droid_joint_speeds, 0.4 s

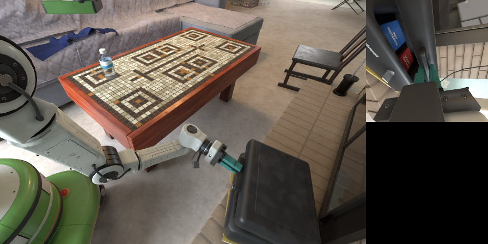R joints -68 9 40 68 -90 -66 9, 839 90 489, 76 -61 -20, 19 -8 98, 15. Torso joints 156. Camera 610 -238 1080, 5 70 -71, 100 -6 1

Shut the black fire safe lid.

[0.21, 0.09, -0.06, -0.56, -0.61, -0.07, 0.73, 1.00, 0.000]
